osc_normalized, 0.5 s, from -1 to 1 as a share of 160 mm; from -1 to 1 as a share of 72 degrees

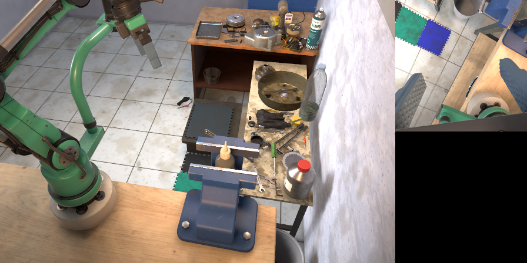R 133 217 289, 27 0 -96, 61 -78 17, 76. Camera 367 -325 654, -17 67 -72, 98 20 -4

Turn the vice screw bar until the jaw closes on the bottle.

[0.190, -0.020, -0.174, 0.147, -0.102, -0.717, 0.05]
